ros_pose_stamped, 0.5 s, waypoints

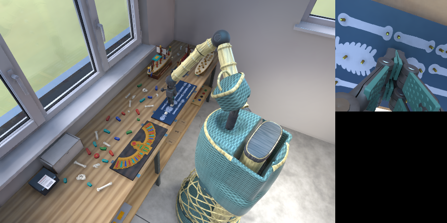R 658 -248 37, -1 0 -100, 22 -98 0, 0. Base. Camera -179 785 1348, 44 -52 -73, -76 -65 1
pose: {position: {x: 0.6584, y: -0.2479, z: 0.0369}, orientation: {x: 0.994, y: 0.111, z: -0.006, w: 0.000}}
gripper: {position: 0.0000}
base: {forward: 0.0000, left: 0.0000, turn_left: 0.000}

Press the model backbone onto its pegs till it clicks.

pose: {position: {x: 0.6634, y: -0.2424, z: 0.0588}, orientation: {x: 0.995, y: 0.102, z: 0.002, w: -0.003}}
base: {forward: 0.0001, left: 0.0000, turn_left: 0.001}
